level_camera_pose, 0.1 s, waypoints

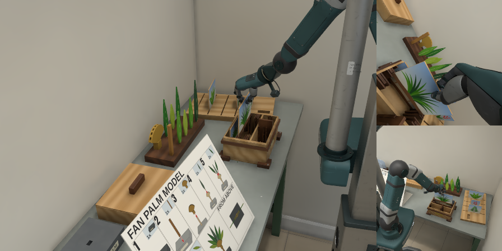R 177 634 1265, 2 92 40, -95 -11 30, 1, tips 16 38 124, 21 54 126, 5 54 125. Base. Camera 833, -3 50 87, 100 5 0
R544658566502592540405489530001t500500500i500500500m500500500 B500500500

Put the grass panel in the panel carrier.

R544662566502592540405489530000t500505499i501497499m500498499
